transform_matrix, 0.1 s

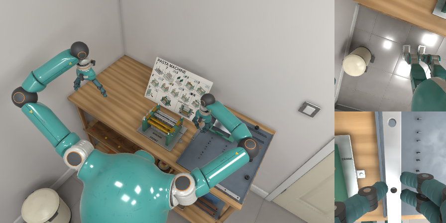R 475 -231 170, 0 0 -100, -28 -96 0, 13, tips 0 -11 145, 12 19 146, -12 19 146. L 331 330 408, 0 0 -100, 0 -100 0, 126, tips 0 75 145, 12 -74 147, -12 -74 147. Base. Camera -330 -218 1249, 61 14 -78, 30 -95 6
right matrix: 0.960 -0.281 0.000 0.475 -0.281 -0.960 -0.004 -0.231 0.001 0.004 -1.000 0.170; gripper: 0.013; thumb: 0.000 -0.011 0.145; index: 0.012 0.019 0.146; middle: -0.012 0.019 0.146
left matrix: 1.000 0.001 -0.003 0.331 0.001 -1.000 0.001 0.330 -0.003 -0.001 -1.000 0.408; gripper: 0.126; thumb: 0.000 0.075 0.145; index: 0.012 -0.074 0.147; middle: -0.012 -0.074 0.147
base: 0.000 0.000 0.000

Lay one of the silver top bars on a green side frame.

right matrix: 0.960 -0.280 0.000 0.473 -0.280 -0.960 -0.001 -0.177 0.000 0.001 -1.000 0.169; gripper: 0.000; thumb: 0.000 -0.001 0.140; index: 0.012 0.010 0.144; middle: -0.012 0.011 0.143
left matrix: 1.000 0.001 -0.002 0.331 0.001 -1.000 0.000 0.330 -0.002 0.000 -1.000 0.408
